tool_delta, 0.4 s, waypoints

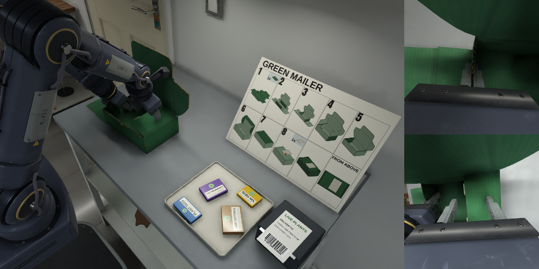R -168 602 765, 5 90 44, 70 28 -65, 61. L -280 693 897, 35 86 38, 74 0 -68, 2. Base. Camera 711, 0 68 73, 100 -1 0

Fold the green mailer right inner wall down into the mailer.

R489489524486511493499 L496501510500500499498 B500500500
